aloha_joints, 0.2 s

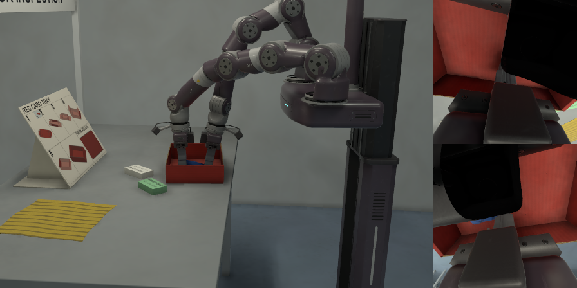R joints -10 23 82 64 -47 2 56, 393 -139 24, 18 0 -98, 1 -100 0, 2. L joints -37 88 3 39 3 52 -144, 487 -139 27, -6 0 -100, -2 100 0, 3. Torso joints 787. Base. Camera 392 1639 580, -1 -97 -26, -100 1 1
[-0.640, 1.532, 0.055, 0.683, 0.047, 0.913, -2.508, 0.03, -0.172, 0.399, 1.426, 1.111, -0.826, 0.040, 0.983, 0.02, 0.787, 0.000, 0.000, 0.000]

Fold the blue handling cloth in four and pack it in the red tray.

[-0.641, 1.546, 0.052, 0.673, 0.048, 0.912, -2.508, 0.05, -0.171, 0.406, 1.432, 1.098, -0.826, 0.041, 0.983, 0.04, 0.786, 0.000, 0.000, 0.000]
